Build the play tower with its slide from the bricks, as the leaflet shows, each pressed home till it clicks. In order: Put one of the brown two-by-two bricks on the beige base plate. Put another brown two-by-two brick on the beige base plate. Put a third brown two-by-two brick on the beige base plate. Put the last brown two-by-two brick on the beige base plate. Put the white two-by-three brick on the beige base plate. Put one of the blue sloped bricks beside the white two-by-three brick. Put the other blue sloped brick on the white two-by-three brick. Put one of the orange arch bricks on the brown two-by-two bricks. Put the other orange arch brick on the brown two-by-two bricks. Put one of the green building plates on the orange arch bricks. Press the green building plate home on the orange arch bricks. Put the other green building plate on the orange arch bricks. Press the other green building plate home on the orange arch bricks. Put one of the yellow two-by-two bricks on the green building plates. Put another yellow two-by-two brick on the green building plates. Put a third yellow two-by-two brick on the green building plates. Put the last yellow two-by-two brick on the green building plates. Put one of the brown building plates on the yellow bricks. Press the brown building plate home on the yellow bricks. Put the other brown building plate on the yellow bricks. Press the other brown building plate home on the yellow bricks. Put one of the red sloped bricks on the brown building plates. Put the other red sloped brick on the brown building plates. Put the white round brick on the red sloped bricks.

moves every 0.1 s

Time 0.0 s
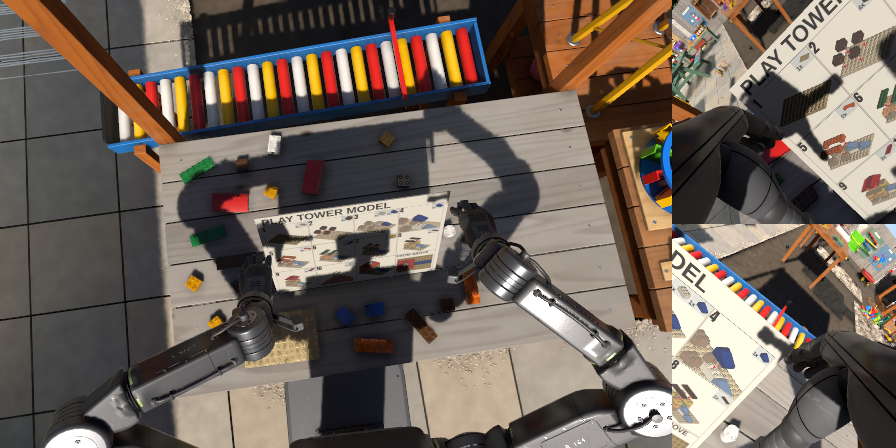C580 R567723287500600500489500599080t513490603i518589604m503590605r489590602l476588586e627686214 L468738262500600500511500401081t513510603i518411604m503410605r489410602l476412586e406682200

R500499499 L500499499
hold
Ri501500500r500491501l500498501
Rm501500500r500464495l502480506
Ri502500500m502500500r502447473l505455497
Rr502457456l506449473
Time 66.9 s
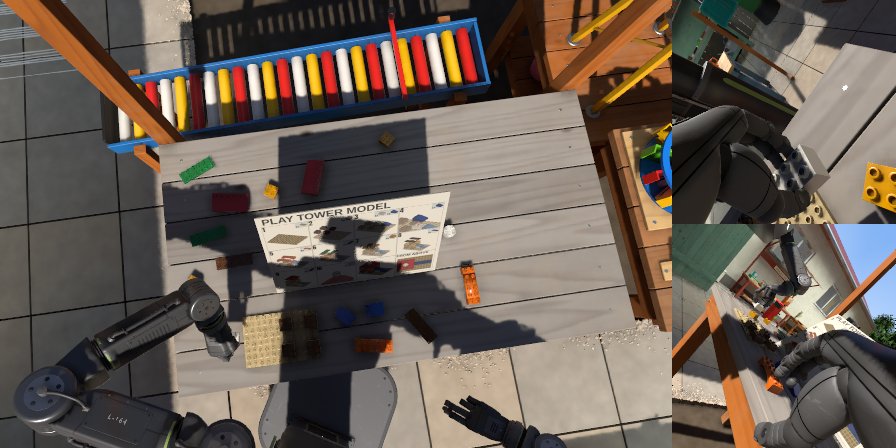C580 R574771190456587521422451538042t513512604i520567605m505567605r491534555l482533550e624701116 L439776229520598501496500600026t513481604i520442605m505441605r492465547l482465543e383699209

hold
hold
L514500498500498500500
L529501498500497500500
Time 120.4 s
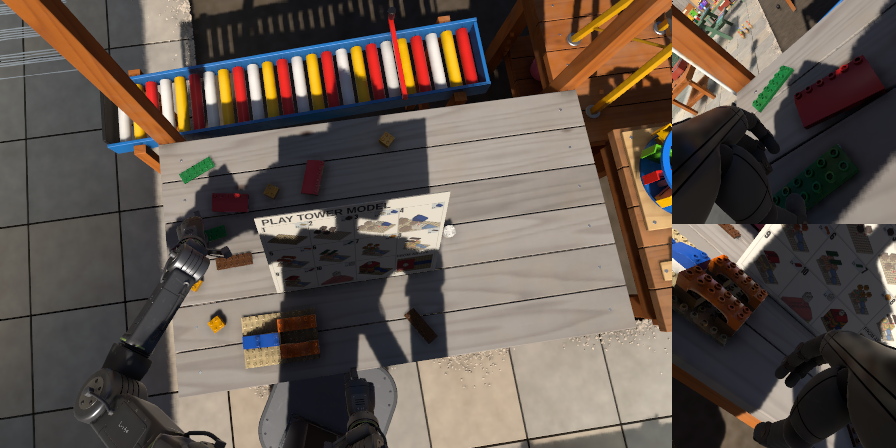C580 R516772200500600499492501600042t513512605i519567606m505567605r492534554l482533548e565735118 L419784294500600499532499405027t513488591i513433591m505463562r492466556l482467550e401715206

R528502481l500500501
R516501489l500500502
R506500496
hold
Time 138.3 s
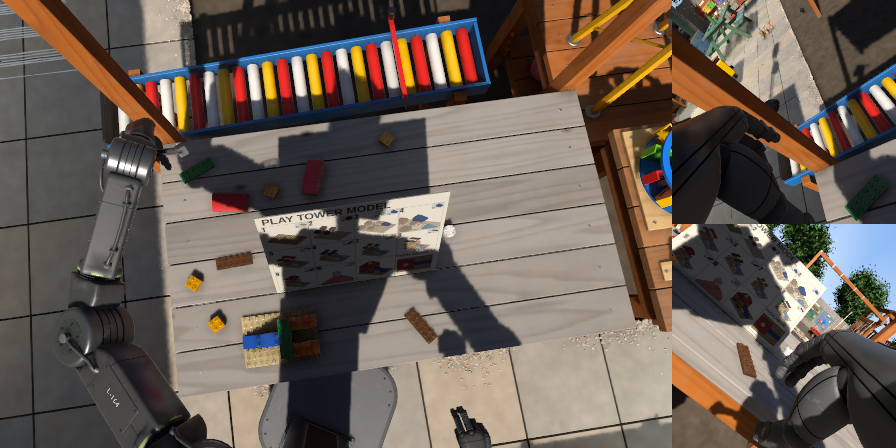C580 R574767184493590543485457589042t513512605i519567606m505567605r492534555l482533550e609686098 L410724332501600500540499408060t513510603i513411604m505464562r492466555l482468550e403690238

R500503499 L501502500
R500508499e499508499 L500506499e500505500
R500514499e499514499 L500513499e499512500
R501520499e500520500 L500519498e499519500
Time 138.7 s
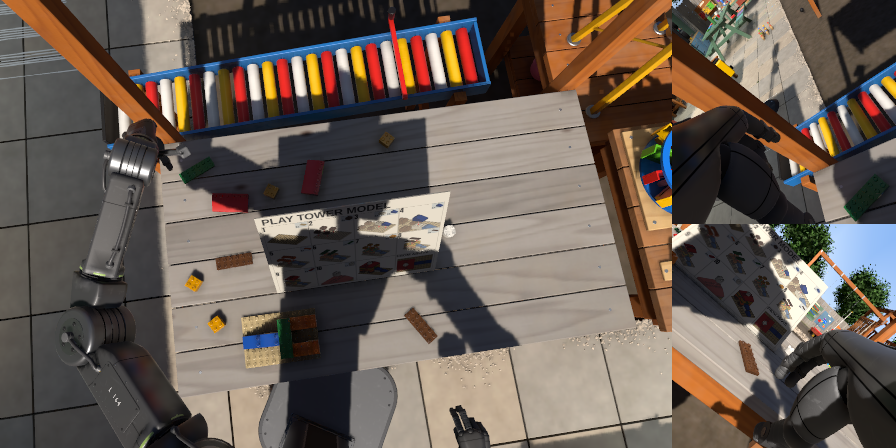C580 R574769184493590542485457589042t513512605i519567606m505567605r492534555l482533550e608689098 L411725333501600500540500408060t513510603i513411604m505464562r492466555l482468550e403692238

R500525499e500525500 L500524499e500523500
R500529499e499528501 L500528499e500526500
R500529500e499528501 L500529499e500526500
R500525499e500525500 L500525498e500525500
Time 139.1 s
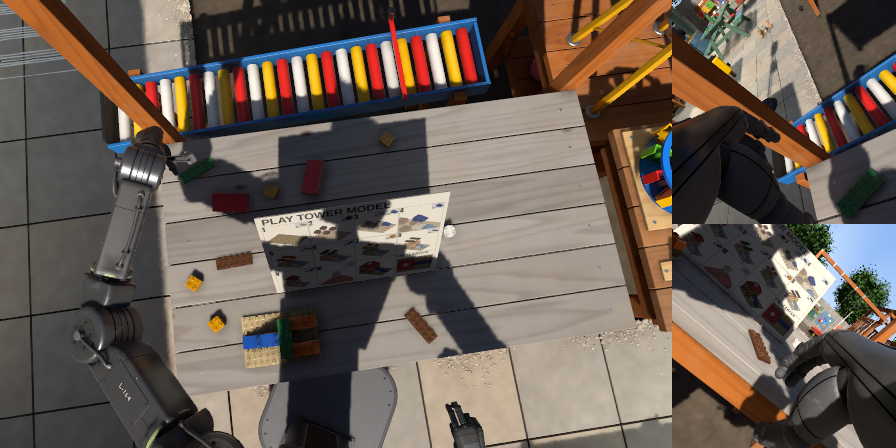C580 R574779184493590543485457589042t513512605i519567606m505567605r492534555l482533550e608698098 L411736333501600500540500408060t513510603i513411604m505464562r492466555l482468550e403700237

R500523499e500523500 L500522499e500524500
R500523499e500524500 L500522499e500524500
R500525499e500525500 L500524499e500525500
R500524499e500525500 L500524499e500525500
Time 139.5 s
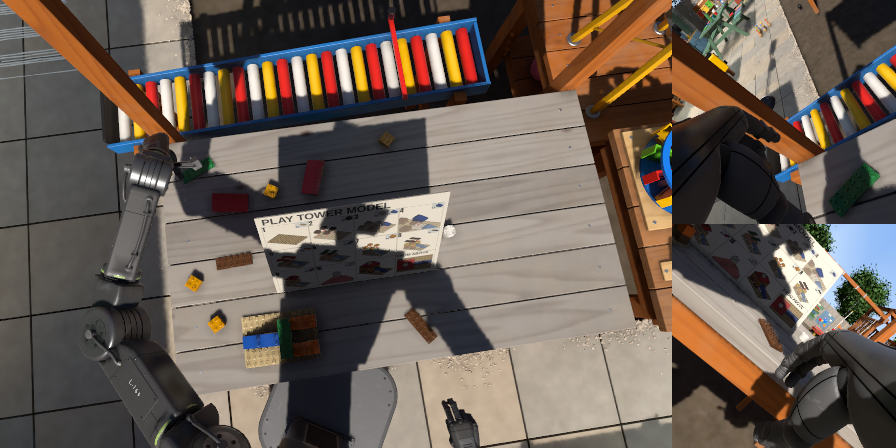C580 R574788184493590542485457589042t513512605i519567606m505567605r492534555l482533550e608707098 L411745333501600500540500408060t513510603i513411604m505464562r492466555l482468550e403709237

R500525499e500525500 L500524499e500525500
R500524499e500524500 L500523499e500524500
R500523499e500523500 L500522499e500523500
R501523499e500523500 L500522499e500523500
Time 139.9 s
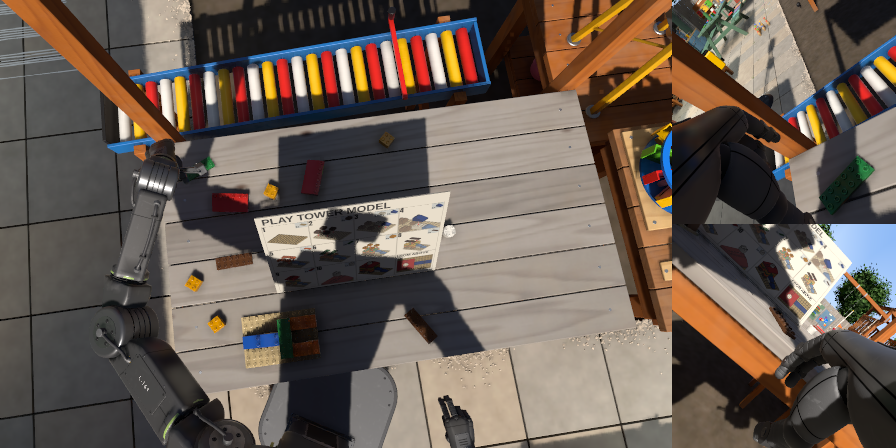C580 R574797184493590542485457589042t513512605i519567606m505567605r492534555l482533550e608716098 L410754333501600500540500408060t513510603i513411604m505464562r492466555l482468550e403718237

R500522499e500523500 L500522499e500523500
R500523499e500523500 L500523498e500524500
R500522499e500522500 L500521499e500523500
R500523499e500523500 L500522499e500523500
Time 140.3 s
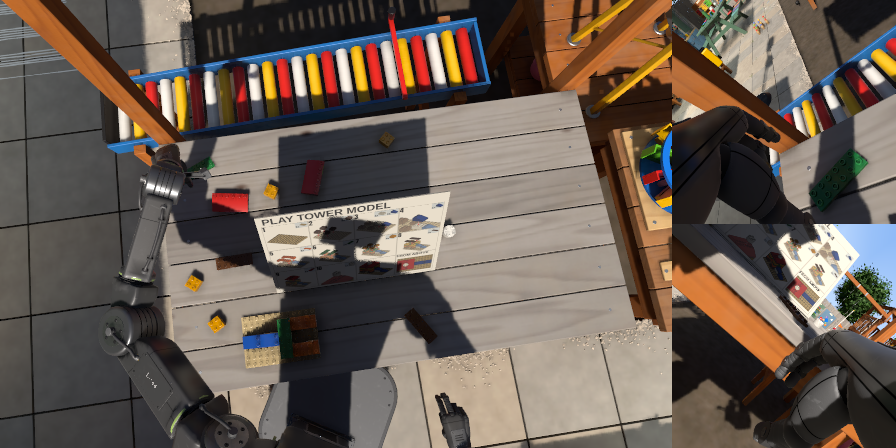C580 R574805184493590542485457589042t513512605i519567606m505567605r492534555l482533550e608724098 L410762332501600500540500408060t513510603i513411604m505464562r492466555l482468550e403726237

R500523499e500524500 L500522499e500523501
R500524499e500524500 L500523499e500524500
R500523499e500523500 L500522499e500524500
R500522499e500522500 L500521499e500523500
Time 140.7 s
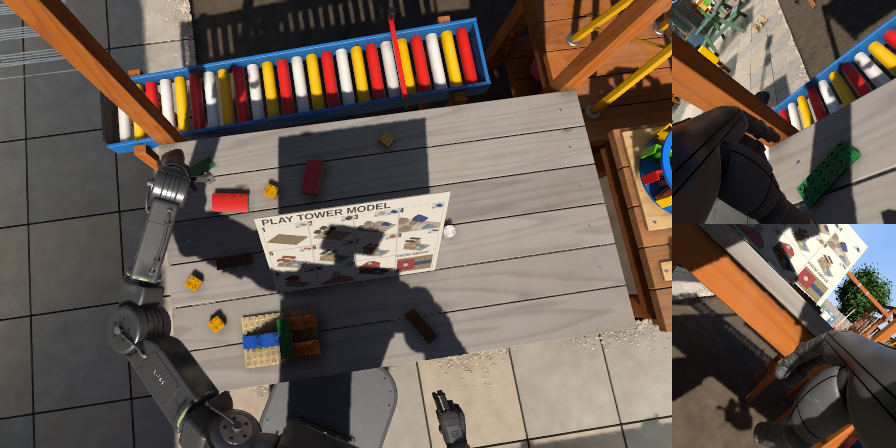C580 R574814184493590542485457589042t513512605i519567606m505567605r492534555l482533550e608733098 L410770333501600500540500408060t513510603i513411604m505464562r492466555l482468550e403735237

R500519499e501520499 L500518499e500521501
R500514499e501516499 L501513499e500518501
Re501509499 L500507499
L500502498
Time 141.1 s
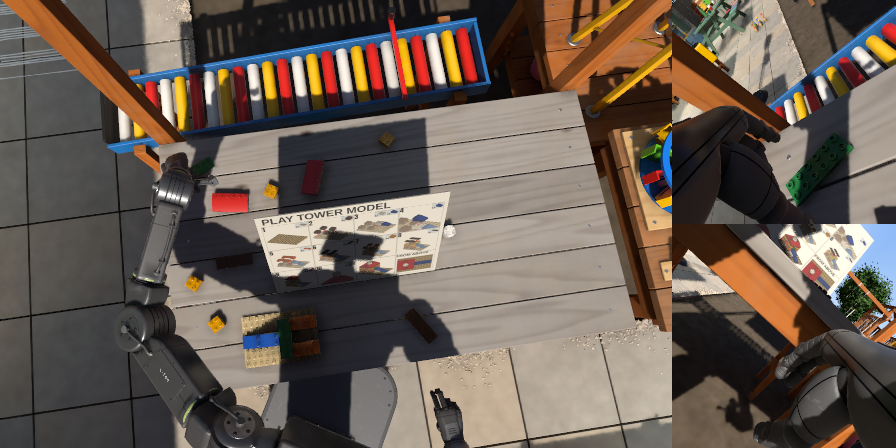C580 R574819184493590542485457589042t513512605i519567606m505567605r492534555l482533550e608738098 L411776333501600500540500408060t513510603i513411604m505464562r492466555l482468550e403741238

hold
hold
hold
L499506506500496501500t500499500i500502500
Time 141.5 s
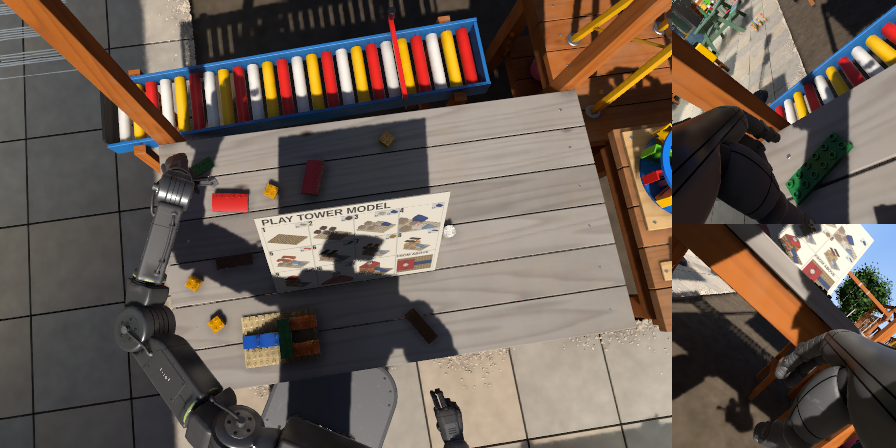C580 R574819184493590542485457589042t513512605i519567606m505567605r492534555l482533550e609739098 L410776332501600500540500408060t513510603i513411604m505464562r492466555l482468550e403741238

L498512512500492501500t500494501i500507502
L497517516500489501500t500491498i500511496
L497516515500489500500t500488494i500515489
L497515512501491500500t500487487i500512486
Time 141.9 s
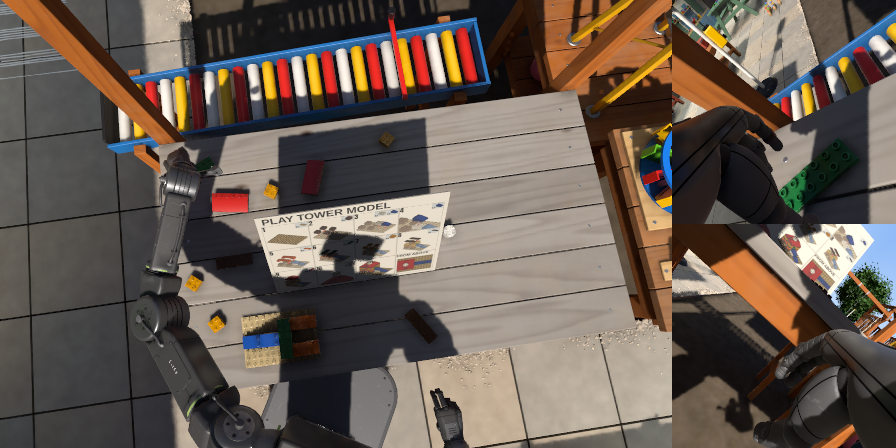C580 R574819184493590542485457589042t513512605i519567606m505567605r492534555l482533550e609739098 L409782338500600499551499414039t513498600i513428598m505464562r492466555l482468550e409744242

L498512509501494500500t500489489i500508491
L499508505501496501500t499496494
Lt499497497
Lt499500500i500502500
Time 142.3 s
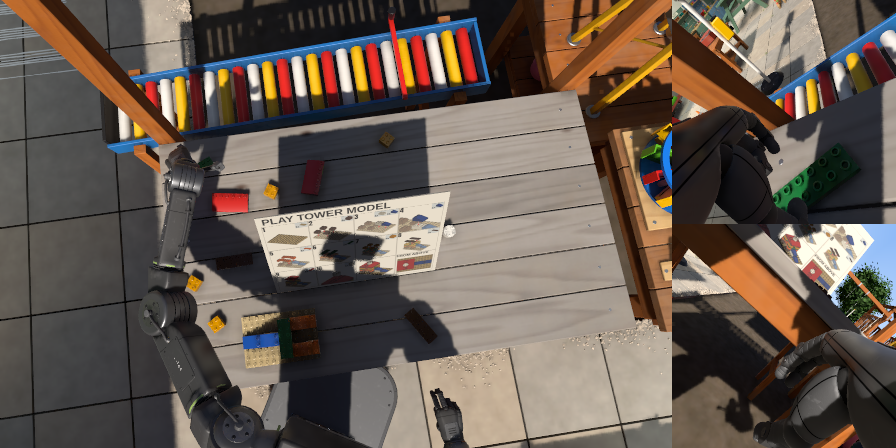C580 R574819184493590542485457589042t513512605i519567606m505567605r492534555l482533550e609739098 L409785340500600500555500417029t513490591i513433592m505464562r492466555l482468550e413745245

L500499499500500500500t500497500i501504499m500500499r500500499l500499499
Lt500498499i500501499m500499500r499500500l501500500
Li500499500
Lm500500501r500500501
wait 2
L499499499
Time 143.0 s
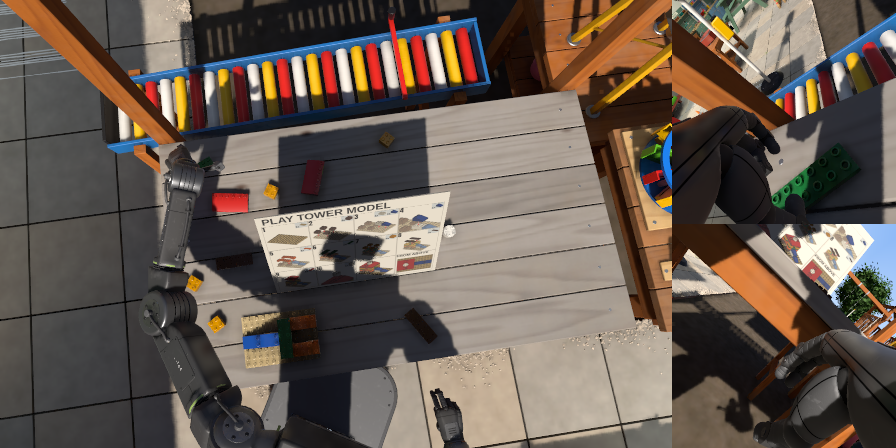C580 R574819184493590542485457589042t513512605i519567606m505567605r492534555l482533550e609739098 L409785340500600500555500416026t513488590i513433591m505463563r492467556l482467550e413745245

hold
hold
hold
L501509499
L502518499500501500500
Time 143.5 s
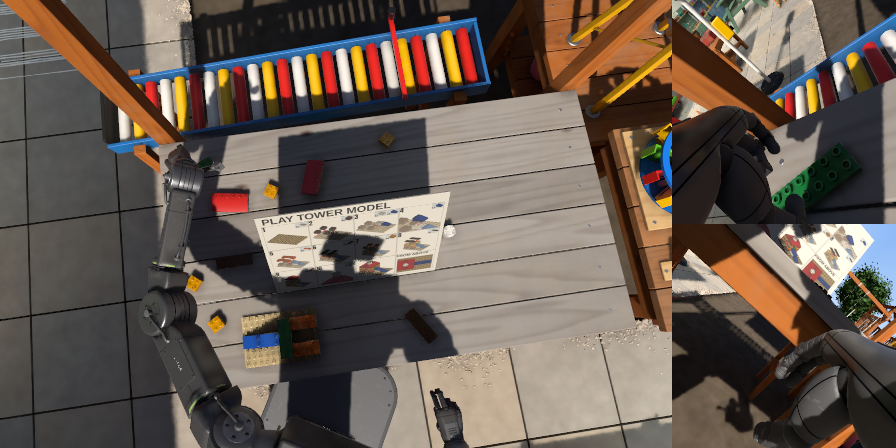C580 R574819184493590542485457589042t513512605i519567606m505567605r492534555l482533550e609739098 L409785340500600500555500416026t513488590i513433591m505463563r492467556l482467550e413746245

L502524499
R500500500 L501523499t501498500i500503500
L500517499t501496500i500505500
L500511499t501496500
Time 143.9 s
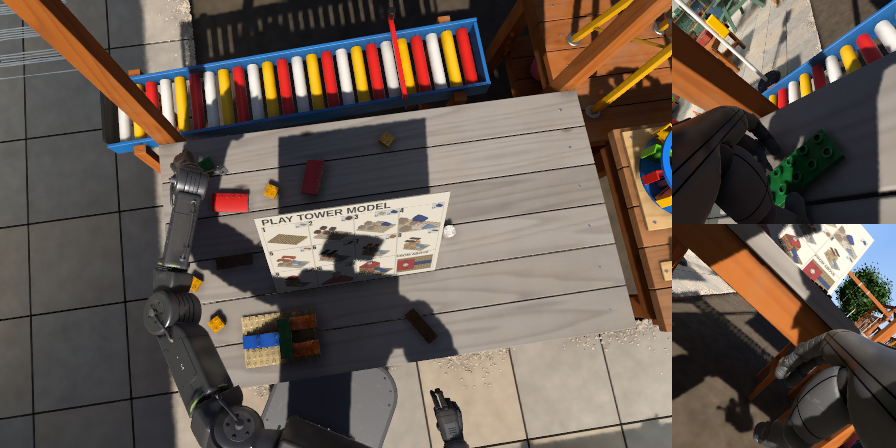C580 R574819184493590542485457589042t513512605i519567606m505567605r492534555l482533550e608739098 L409793340500600500554500416024t513486590i513436592m505463563r492467556l482467550e415748245

Li501505500
Lt500498500i500505500
Li501505500
Lt500498500i500505500
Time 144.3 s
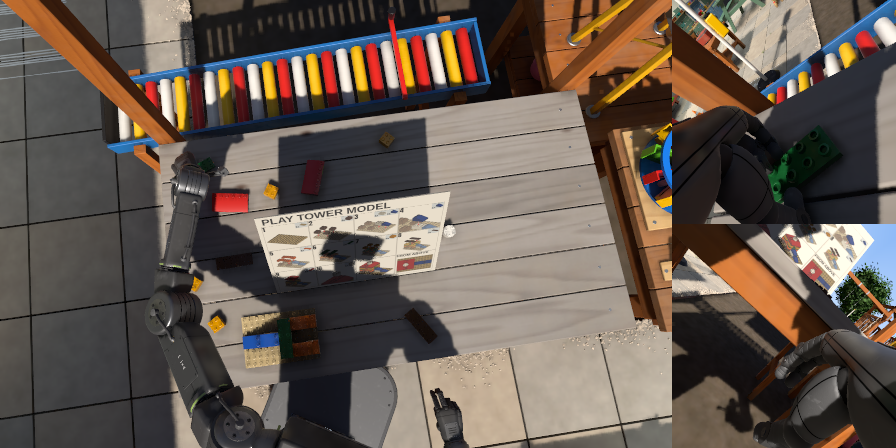C580 R574819184493590542485457589042t513512605i519567606m505567605r492534555l482533550e608739098 L409795340500600500554500416018t514483591i514441592m505463563r492467556l482467550e415749245

Lt500500499i500502499m500500499
L500497499t500497499i500503498m500500498r500500498l500500498
L501485498501500499500t500494498i501505497m500500497
L502470496m500500497r500500497
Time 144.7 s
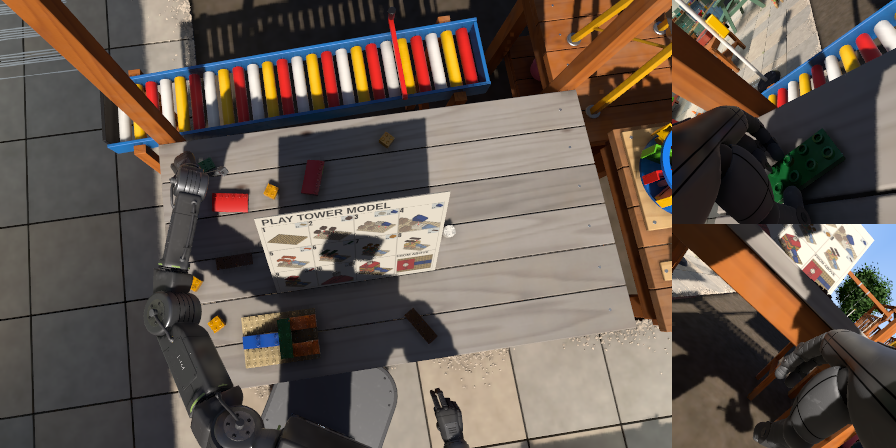C580 R574819184493590542485457589042t513512605i519567606m505567605r492534555l482533550e608739098 L409792340500600500554500416016t514482590i514442591m505463560r492467554l482467549e415749244

L504456491500502499500t500494498i501508497m500500497l501500498
L507447485500504500500m500500497r500500498e479481492
L512442478499508500500r500500498l501500498e472472488
L516442471499512500500m500500497r500500498l500500498e466462483
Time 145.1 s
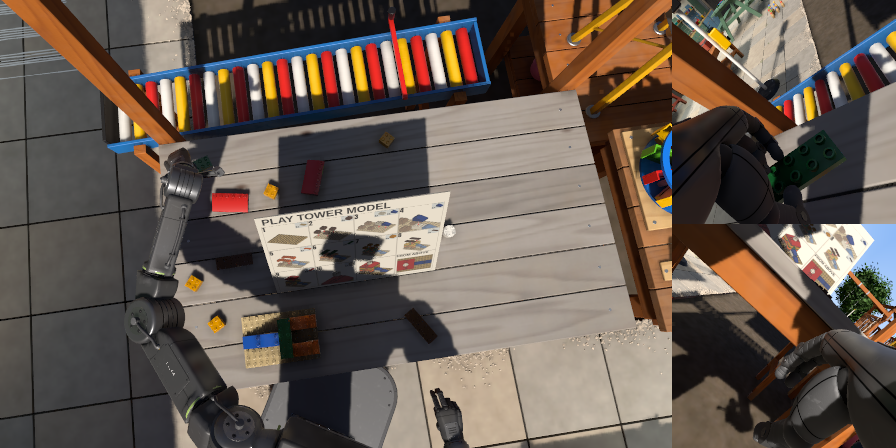C580 R574819184493590542485457589042t513512605i519567606m505567605r492534555l482533550e608739098 L412774335500600500549500413016t514481591i514442591m505463557r492467551l483467546e407742241

L518447463498516500500e463456477
L518455455497519499500m500500498r500500498l500500498e463457470
L515468448497522499500m500500498r500500498l500499498
L512480443498524498500
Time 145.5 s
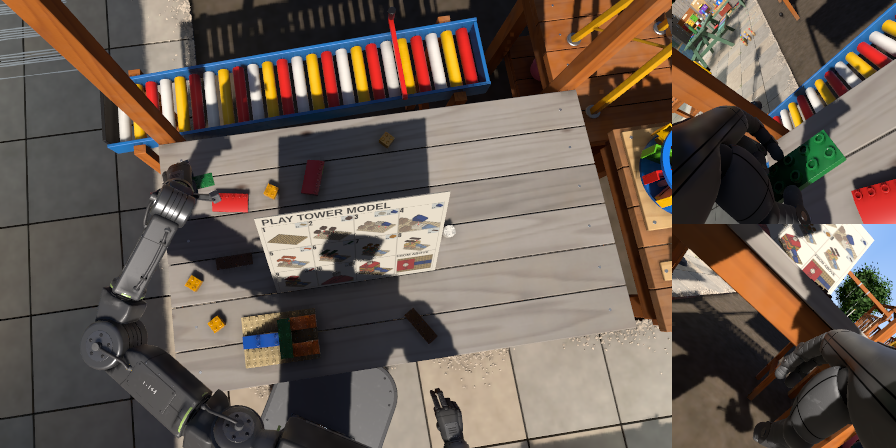C580 R574819184493590542485457589042t513512605i519567606m505567605r492534555l482533550e608739098 L418759319500600499527499404016t514481591i514442591m505463554r492467549l482467544e394727231

L509493439499524498500
L507502435499524497500i501508498m500499499r500499499l500499499
L506510435498523497500
L505514436499523496500
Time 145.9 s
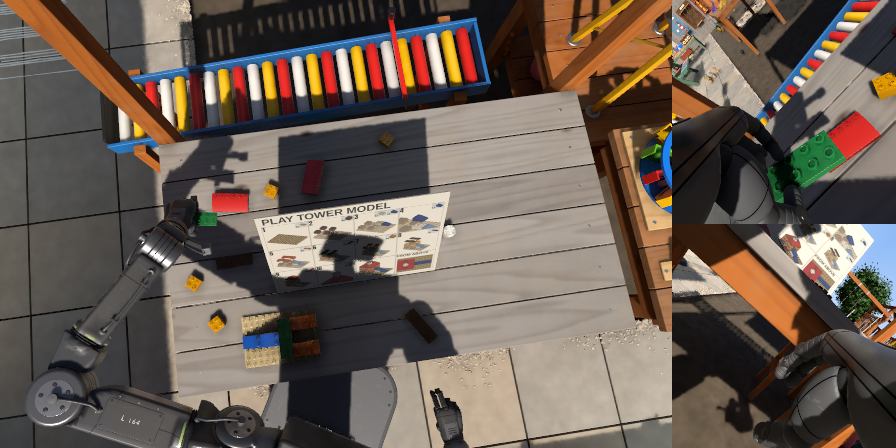C580 R574819184493590543485457589042t513512605i519567606m505567605r492534555l482533550e608739098 L421760297501600498498498400016t514481591i514442592m505462553r492466548l482466543e385704211

L505519440499523497500
L505522443500524498500t501494498i502509496r499499499l500499500
L507527449500524500500
L508531454501523501500
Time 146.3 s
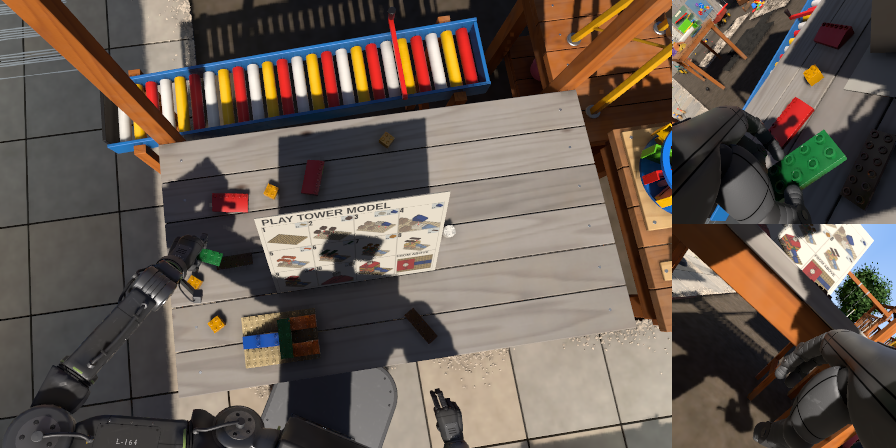C580 R574819184493590543485457589042t513512605i519567606m505567605r492534555l482533550e608739098 L424768277501600499470499405016t515481591i515442592m505462553r491465547l482465543e386691197

L508533461501520501500
L507531468501516501500r500499500
L504521480501510500500
L502510490500505500500
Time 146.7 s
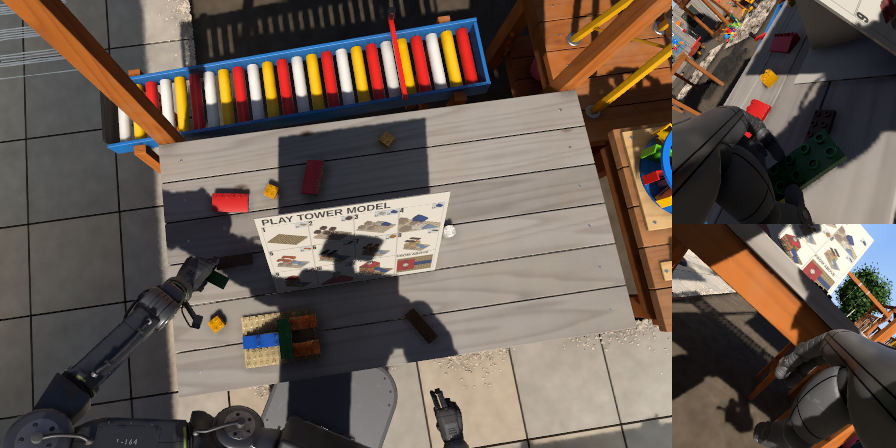C580 R574819184493590543485457589042t513512605i519567606m505567605r492534555l482533550e608739098 L426778267500600501453501412016t515481591i515442592m505462553r491464547l482465543e386690194

hold
hold
hold
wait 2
L500500501
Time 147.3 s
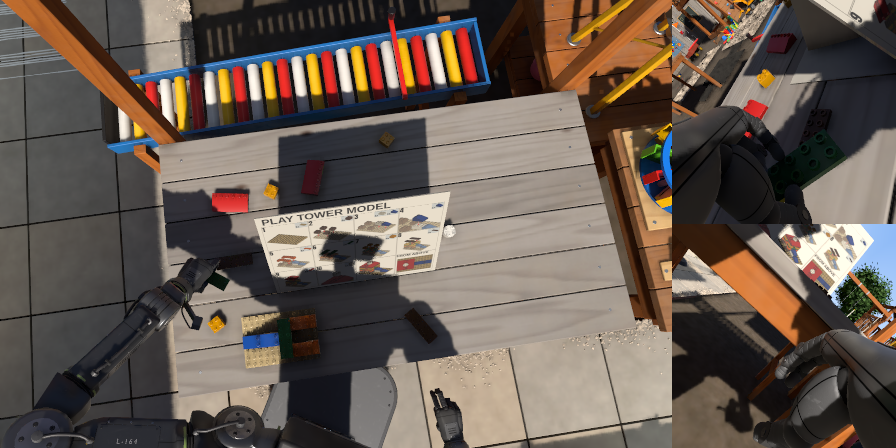C580 R574819184493590543485457589042t513512605i519567606m505567605r492534555l482533550e608739098 L426778267500600500452500412016t515481591i515442592m505462553r491464547l482465543e386690195

hold
hold
L500500500
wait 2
R500499500 L500498500
R500494500e500493500 L500494500e498497499
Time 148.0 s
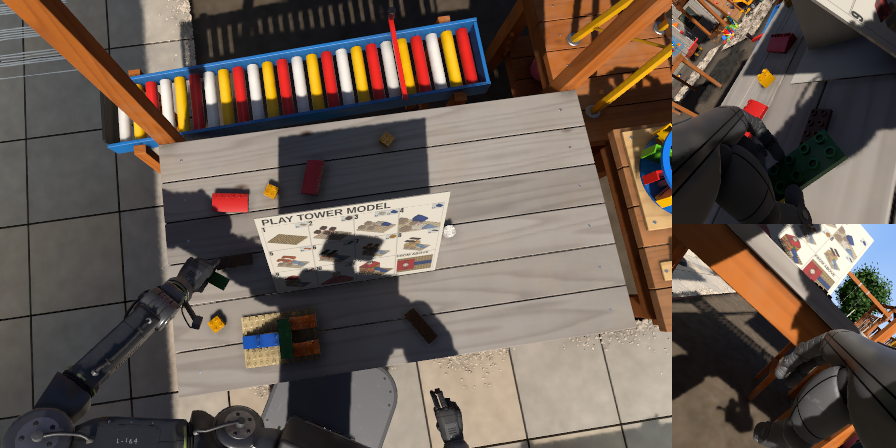C580 R574819184493590543485457589042t513512605i519567606m505567605r492534555l482533550e608739098 L426778267500600500452500412016t515481591i515442592m505462553r491464547l482465543e386690195

R500486500e500486500 L500486500e498489499
R500478499e500478500 L500479500e499481499
R501473499e509470507 L500472500e501474498
R501470500e518465516 L501469500e501472497
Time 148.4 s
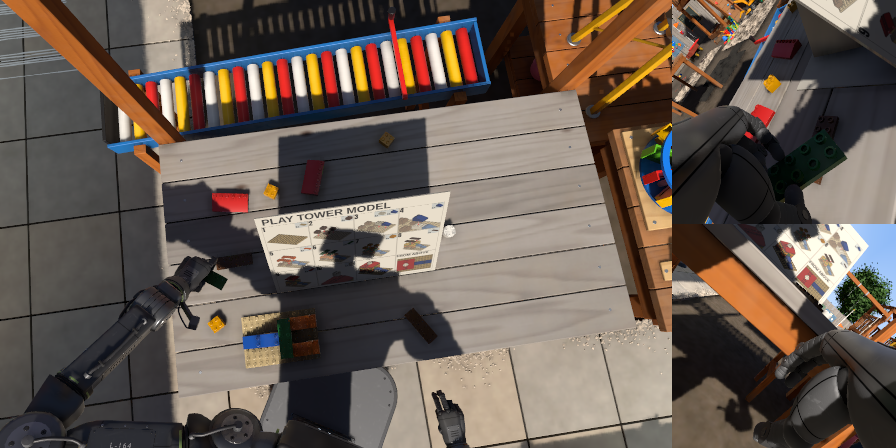C580 R574812184493590543485457589042t513512605i519567606m505567605r492534555l482533550e609732099 L426772267500600500452500412016t515481591i515442592m505462553r491464547l482465543e386684194

R500472500e512469511 L501471500e501472498
R500474500e509472509 L501474500e500475499
R500477500e497478497 L500477499e500476500
R500477500e497477498 L500476499e500476500
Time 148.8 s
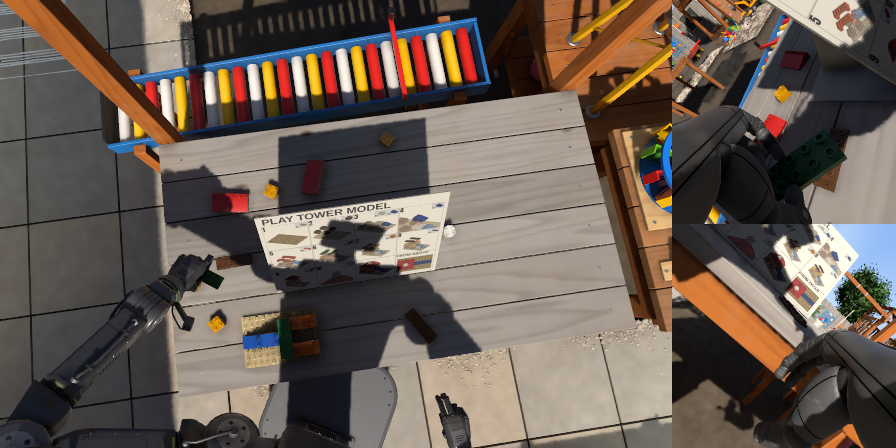C580 R574803184493590543485457589042t513512605i519567606m505567605r492534555l482533550e613721102 L426762267500600500452500412016t515481591i515442592m505462553r491464547l482465543e386675194

R500475500e499475499 L500475499e500475500
R500475500e498475498 L500475500e500475500
R500475500e501475501 L500475500e500475500
R500475500e502474502 L500475500e500475500
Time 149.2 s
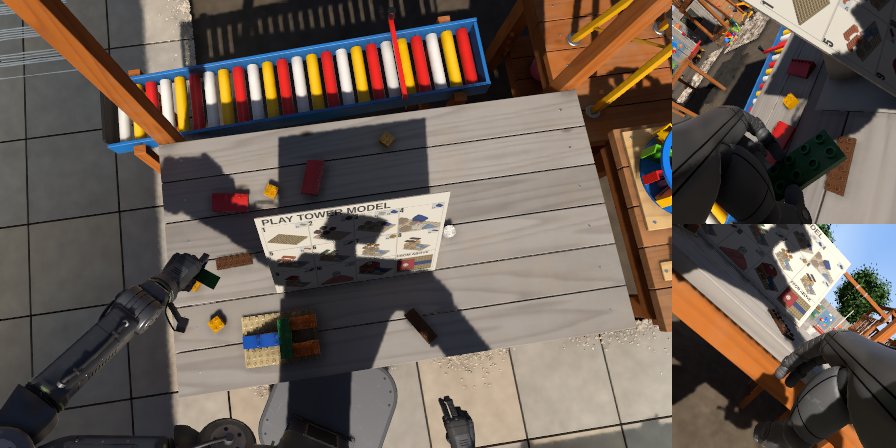C580 R574794184493590542485457589042t513512605i519567606m505567605r492534555l482533550e612713101 L426753267500600500452500412016t515481591i515442592m505462553r491464547l482465543e386666194

R500475500e500474500 L500475500e500475500
R500477499e489479490 L500477500e499476501
R501482499e483485486 L500481500e499479503
R500488499e488491490 L500488499e499486502
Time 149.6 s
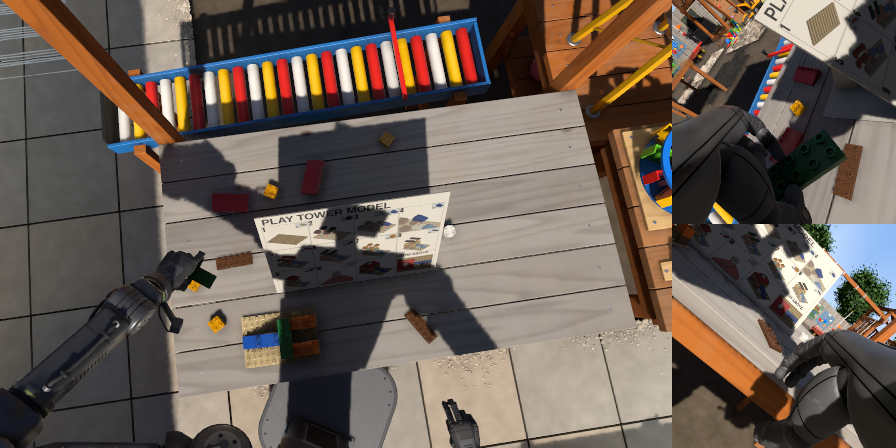C580 R574786184493590542485457589042t513512605i519567606m505567605r492534555l482533550e610705099 L426745267500600500452500412016t515481591i515442592m505462553r491464547l482465543e386657194

hold
R500499500
hold
hold
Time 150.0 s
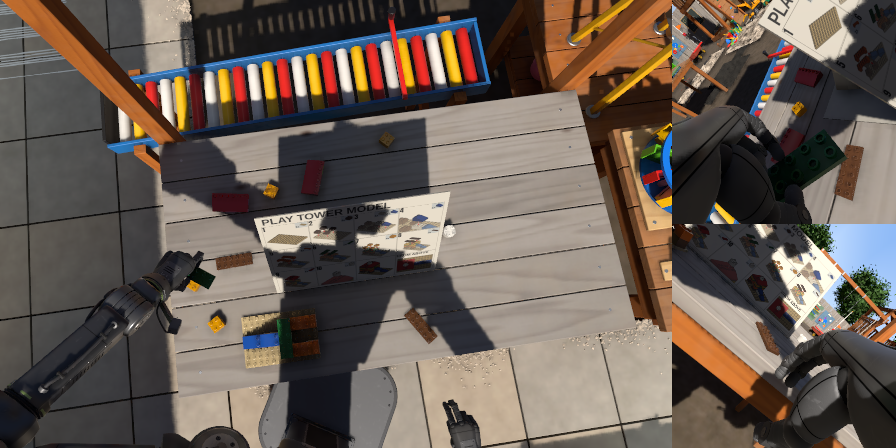C580 R574784184493590543485457589042t513512605i519567606m505567605r492534555l482533550e608704098 L426744267500600500452500412016t515481591i515442592m505462553r491464547l482465543e386656194

hold
L511504494500505500500
L523509487499510500500
L536515479498515500500
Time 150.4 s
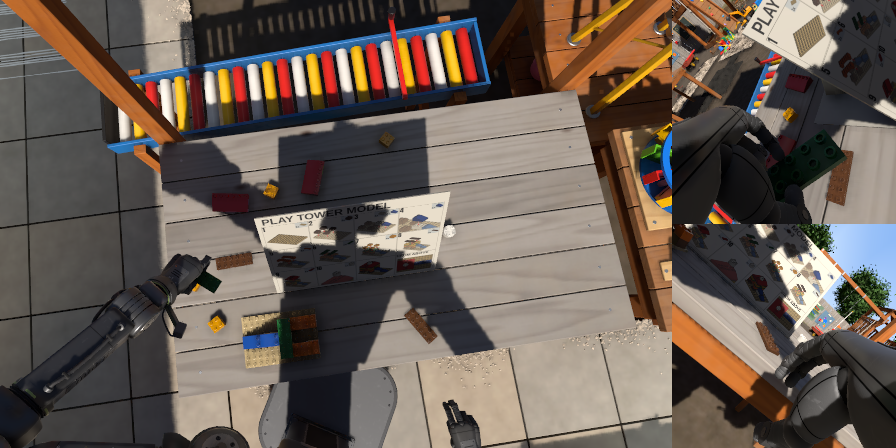C580 R574784184493590543485457589042t513512605i519567606m505567605r492534555l482533550e609704098 L430746265500600499446499416016t515481591i515442592m505462553r491464547l482465543e385657195

L543518475498518500500
L548520472498520500500t499494497i501508497
L550521470498522499500
L552522470497523499500
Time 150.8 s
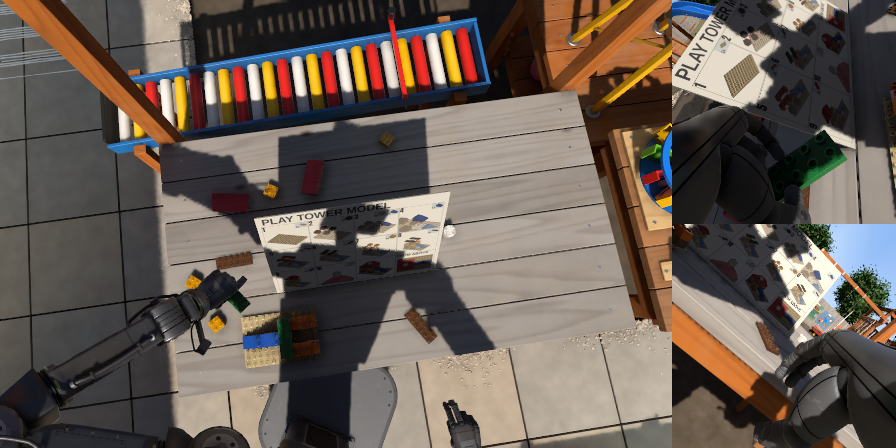C580 R574784184493590543485457589042t513512605i519567606m505567605r492534555l482533550e609704098 L447753255500600497427498432016t514481591i515442592m505462553r491464547l482465543e384664201

L552522469497523500500
L553522469497522500500
L553522469497522500500
L552522469497522501500
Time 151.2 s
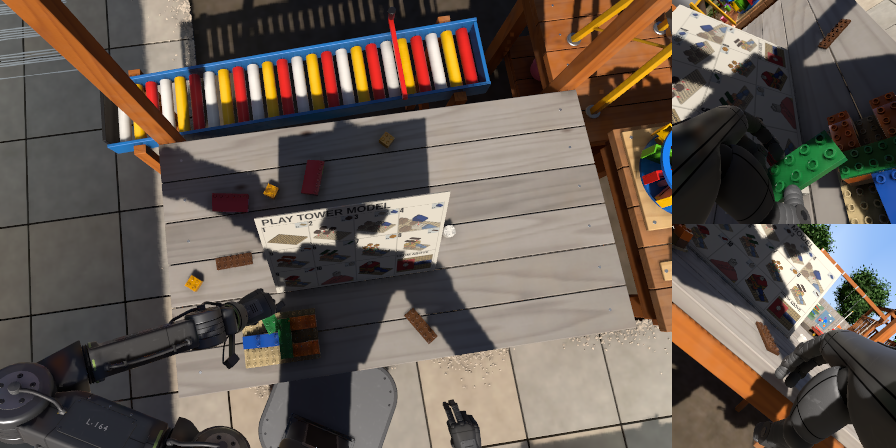C580 R574784184493590543485457589042t513512605i519567606m505567605r492534555l482533550e609704098 L466761244498600493411495455016t514481591i515442592m505462553r491464547l482465543e385677213

L552521470498522501500
L549521471498521501500
L545521473498520500500
L537522478498516500500e526543526
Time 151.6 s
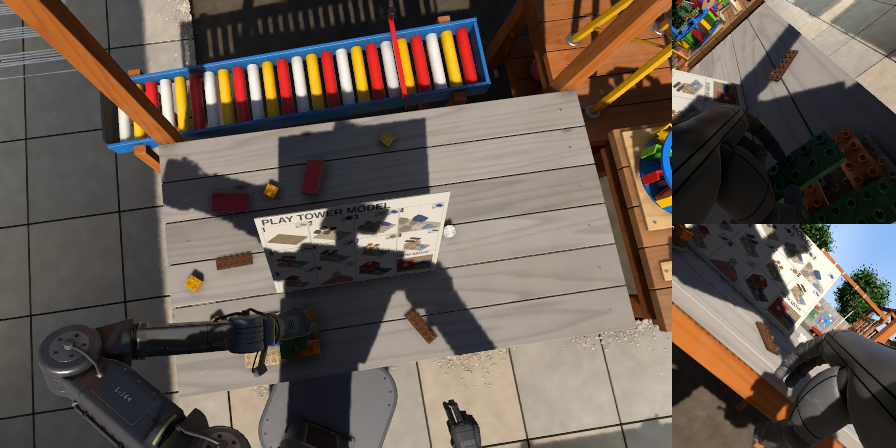C580 R574784184493590542485457589042t513512605i519567606m505567605r492534555l482533550e609704098 L484769234495600492402493480016t514481591i515442592m505462553r491464547l482465543e392697226

L527523484499512500500
L515524491
L506523495
L501515498
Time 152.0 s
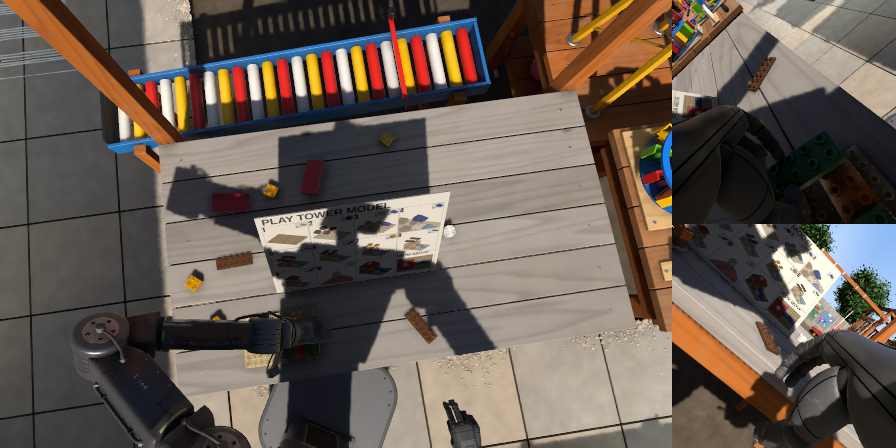C580 R574784184493590542485457589042t513512605i519567606m505567605r492534555l482533550e608704098 L489778231494599491401493487016t514481591i515442592m505462553r491464547l482465543e398707231

L499507499500500500500
L499501500
hold
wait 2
L499502501496499495500
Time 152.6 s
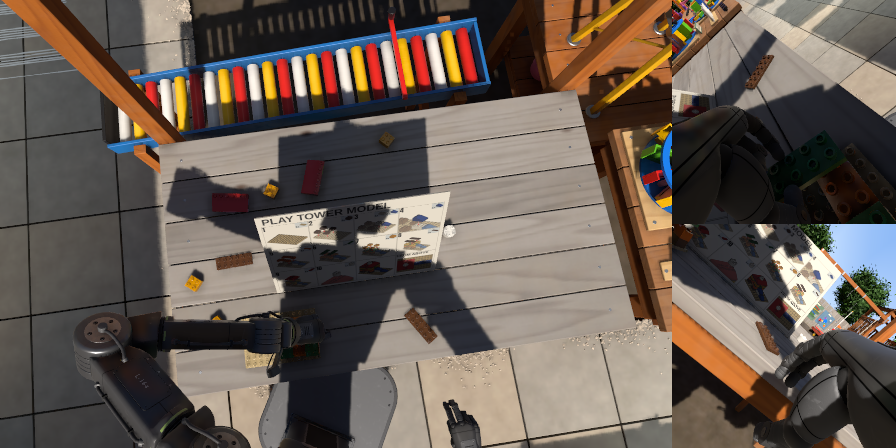C580 R574784184493590543485457589042t513512605i519567606m505567605r492534555l482533550e608704098 L489779231494599491401493487016t514481591i515442592m505462553r491464547l482465543e399708231

L499505501494499491500
L499505502494498492500
L500504501497499495500
L500503500
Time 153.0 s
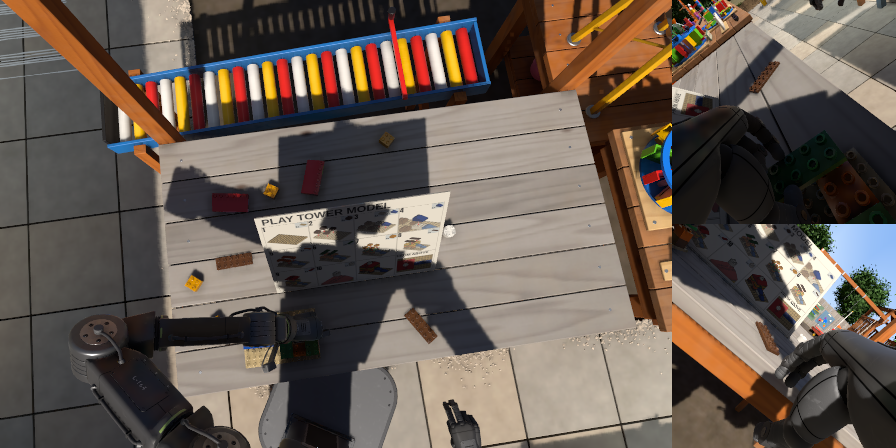C580 R574784184493590543485457589042t513512605i519567606m505567605r492534555l482533550e609704098 L489780231503599485401501486016t514481591i515442592m505462553r491464547l482465543e397707230

L500503499
L500504499
L500504499
L500503500
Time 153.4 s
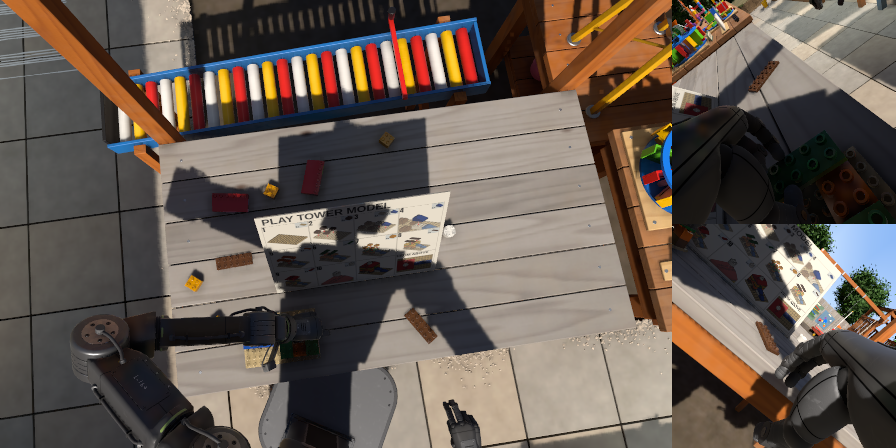C580 R574784184493590543485457589042t513512605i519567606m505567605r492534555l482533550e609704098 L489782231503599485401501486016t514481591i515442592m505462553r491464547l482465543e398707230

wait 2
Lt500496498i500506498
Lt500498499i500502499
Lt500501500i500499500
Lt500502500i500499500
Lt500503500i500498500
Lt500503500i500497500
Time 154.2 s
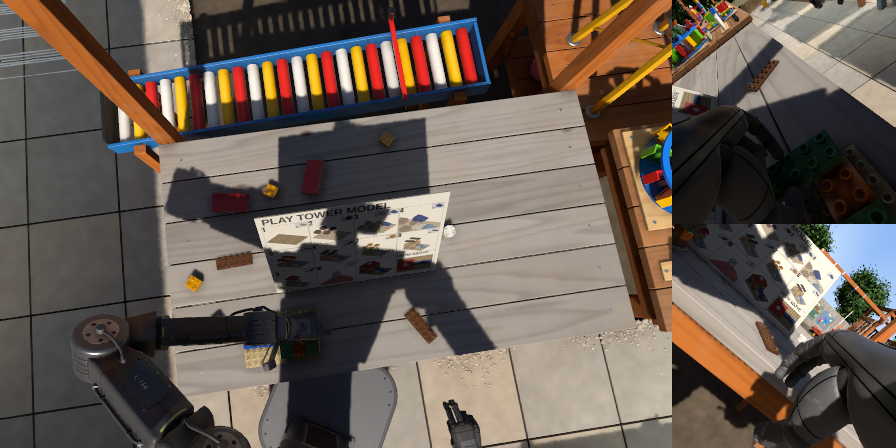C580 R574784184493590543485457589042t513512605i519567606m505567605r492534555l482533550e608704098 L489782231503599485401501486019t514483591i514440592m505462553r491464547l482465543e398708230

L499500499t499505500i499493500m500500501r500500501l500501501
Li499493500m500501505r500501504l500500502
Lm500502506r500501503l500501503
Lm500501506r500501505
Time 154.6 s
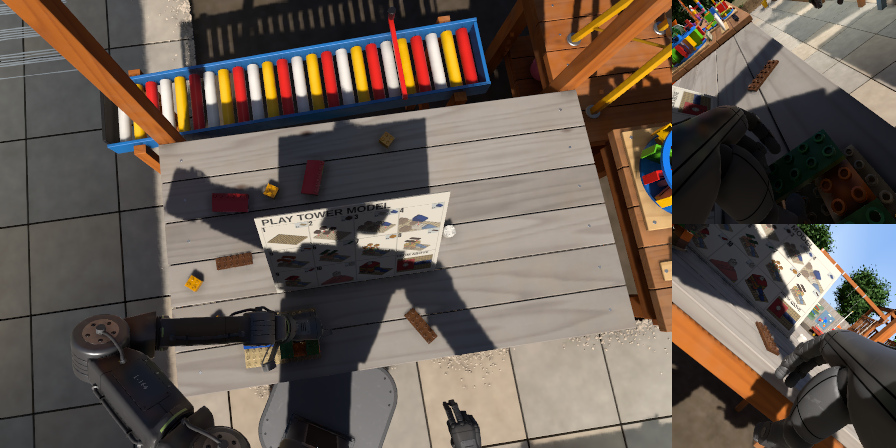C580 R574784184493590543485457589042t513512605i519567606m505567605r492534555l482533550e609704098 L489782231503599485401501486026t513488591i514433592m505464558r491465550l481466545e398707230

Lm500500505r500501504l501502504
Lr500501504
L500498500r500500502
L500491500500500499500r500500501l500500502
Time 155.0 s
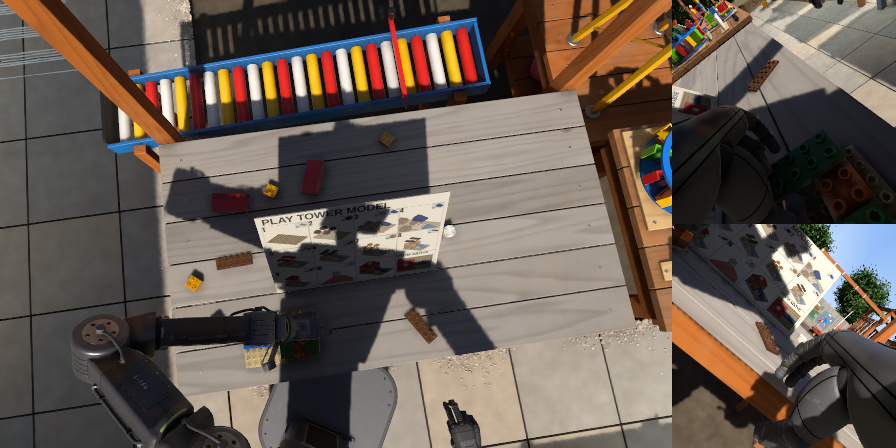C580 R574784184493590543485457589042t513512605i519567606m505567605r492534555l482533550e609704098 L489782231503599485401501486027t513488591i513433592m505464562r492466555l482467549e398707230

L500483500500500498500i500501499r500500501
L498479500501499496500
L497480501501499495500
L498487501
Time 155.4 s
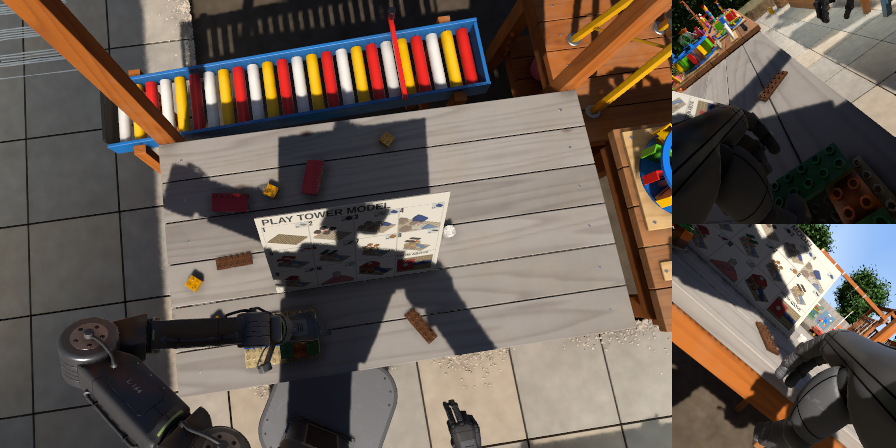C580 R574784184493590543485457589042t513512605i519567606m505567605r492534555l482533550e609704098 L489775231508599486401506485026t513488591i514434591m505464562r492466556l482467550e395703229

L499494501
L500499501500500499500
L500500500
hold
Li500499501
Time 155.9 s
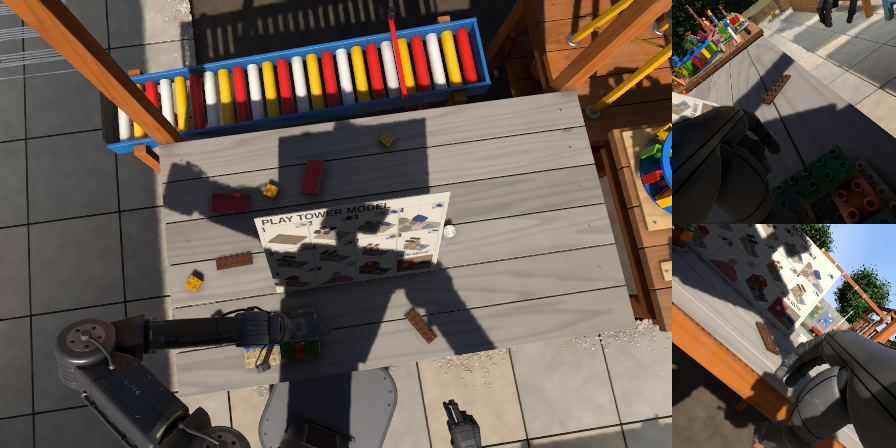C580 R574784184493590543485457589042t513512605i519567606m505567605r492534555l482533550e609704098 L489774232509599486401507485026t513488591i514434591m505464562r492466556l482467550e395702228

Lt512494503i499493503m500500505r500500501
Lt533478501i501475505m498491526r500502512l500501505
Lt543460491i504461499m497455543r497480539l497493525
Lt533447478i506460491m498419524r494437540l489464536
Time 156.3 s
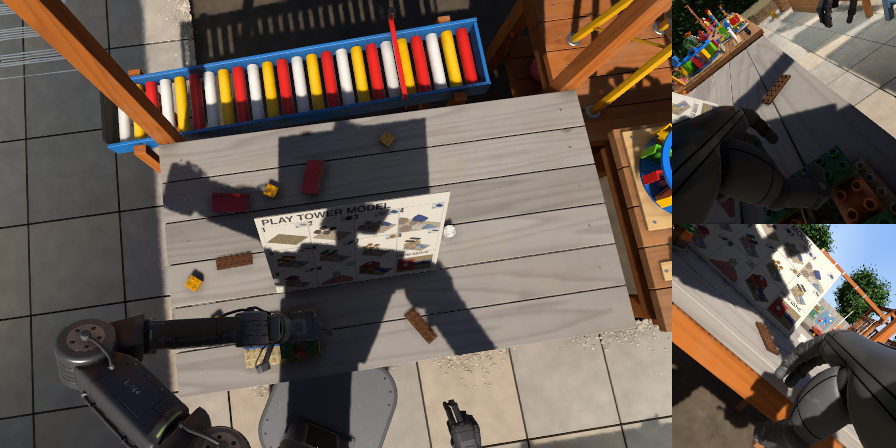C580 R574784184493590543485457589042t513512605i519567606m505567605r492534555l482533550e609704098 L489774232509599486401507485025t545469593i514409597m503454591r491467573l483468559e395702228

Lt507446470i507474489m500419495r494412510l482438521
Lt490462477i506488492l486442499
Lt487480487i504495495m501489493r500477489l495470490
Lt493497499i499506506m500505505r500498498l500490493
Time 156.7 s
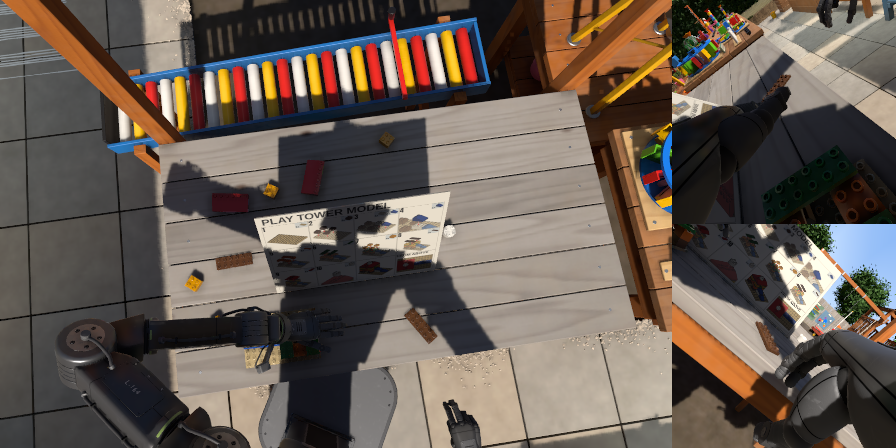C580 R574784184493590543485457589042t513512605i519567606m505567605r492534555l482533550e609704098 L489774232509599486401507485026t554417563i521383585m503375589r485383587l466407581e395702228

Lt496511508i493531520m500540517r501521512l501502502
Lt490524513i492559523m500574499r503557509l505530510
Lt480534508i496565512m502574471r505577481l513559495
Lt473536498i499547501m502545460r505558460l513556472
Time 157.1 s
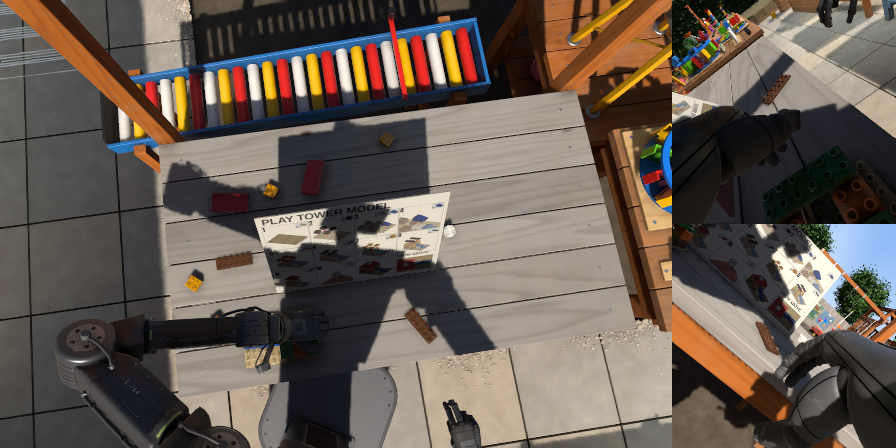C580 R574784184493590543485457589042t513512605i519567606m505567605r492534555l482533550e609704098 L489774232509599486401507485000t539436574i514436608m503449592r489442596l477436587e395702228

Lt480526496r503525461l504532466
Lt488514496i500508498l504507477
Lt495505497i501504499m500501495r500500493l503500491
Li500502499l501500496
